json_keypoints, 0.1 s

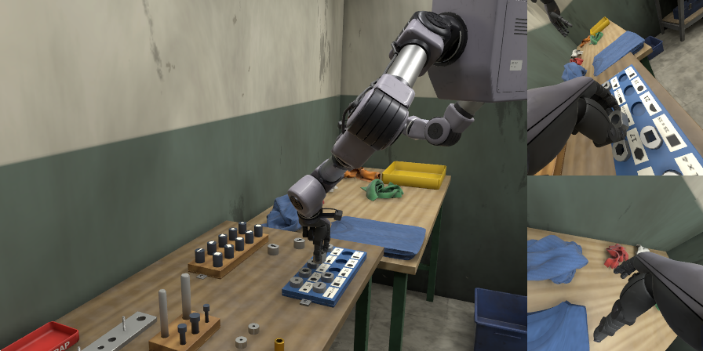R 623 -92 207, -13 -1 -99, 97 -19 -12, 96, tips 15 -12 123, 26 105 124, 5 106 125, -16 106 122, -40 102 103. L 200 380 75, -1 0 -100, -59 81 0, 28, tips 15 -24 124, 22 -68 125, 5 -68 125, -12 -42 56, -28 -40 51. Base. Camera -702 1149 585, 82 -53 -24, -54 -84 0
{"right": {"points": [637.9, -90.5, 325.8, 566.2, -80.7, 213.9, 679.1, -102.8, 199.6], "thumb": [15.0, -12.1, 123.1], "index": [25.9, 105.4, 124.4], "middle": [5.0, 106.3, 125.3], "ring": [-16.1, 106.2, 121.7], "little": [-39.7, 102.0, 103.2]}, "left": {"points": [200.6, 380.2, 195.5, 185.5, 399.5, 75.5, 214.2, 360.6, 75.4], "thumb": [14.8, -24.5, 124.3], "index": [22.3, -67.8, 125.0], "middle": [5.0, -67.9, 125.2], "ring": [-11.7, -42.2, 56.3], "little": [-27.7, -39.8, 51.4]}, "base": [0.0, 0.0, 0.000]}

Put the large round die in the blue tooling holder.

{"right": {"points": [637.9, -90.8, 325.8, 566.2, -80.9, 213.9, 679.2, -103.1, 199.7]}, "left": {"points": [211.2, 320.3, 195.5, 199.8, 333.2, 75.5, 222.8, 308.4, 75.4], "thumb": [17.0, -46.2, 118.2], "index": [21.4, -57.0, 122.1], "middle": [5.0, -57.1, 121.3], "ring": [-11.6, -42.2, 56.3], "little": [-27.5, -39.9, 51.4]}, "base": [0.1, 0.0, 0.000]}
